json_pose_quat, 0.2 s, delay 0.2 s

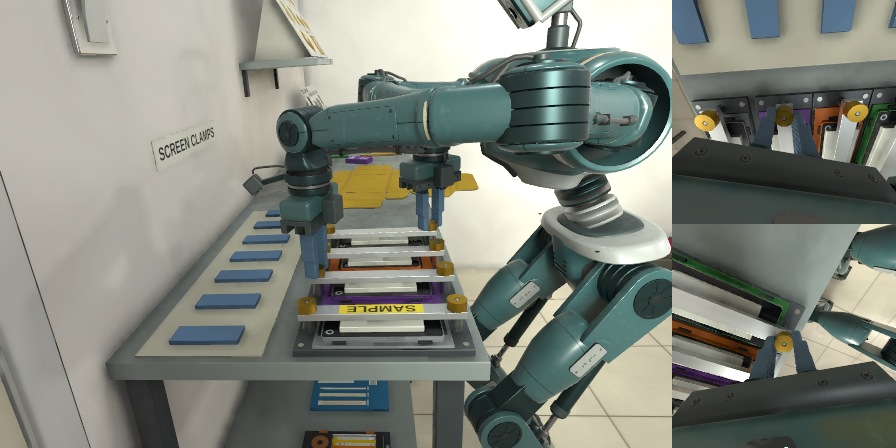R 297 108 52, 0 -1 -100, -87 -50 1, 23. L 513 272 54, 0 -1 -100, -40 -91 1, 23. Base. Camera 487 897 343, -1 -94 -34, -100 4 -7
{"right": {"position": [0.297, 0.108, 0.052], "rotation": [0.003, 0.865, -0.502, 0.000], "gripper": 0.023}, "left": {"position": [0.513, 0.272, 0.054], "rotation": [0.005, 0.979, -0.206, 0.001], "gripper": 0.023}, "base": [0.000, 0.000, 0.000]}

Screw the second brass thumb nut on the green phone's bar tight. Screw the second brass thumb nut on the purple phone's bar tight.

{"right": {"position": [0.297, 0.108, 0.053], "rotation": [0.003, 0.996, -0.085, -0.002], "gripper": 0.038}, "left": {"position": [0.512, 0.271, 0.054], "rotation": [0.006, 0.973, 0.229, -0.001], "gripper": 0.033}}
